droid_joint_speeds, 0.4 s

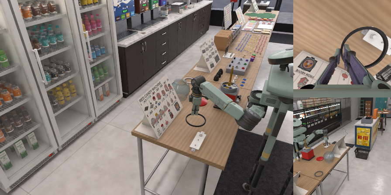R joints -90 108 68 108 63 100 126, 596 204 113, 4 -6 -100, -47 88 -7, 9. Torso joints 567. Base. Camera 259 1406 998, 43 -73 -53, -87 -50 -3

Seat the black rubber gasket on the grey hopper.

[0.03, 0.13, -0.48, 0.00, -0.41, 0.15, -1.52, 1.00, 0.003, 0.000, 0.000, 0.000]
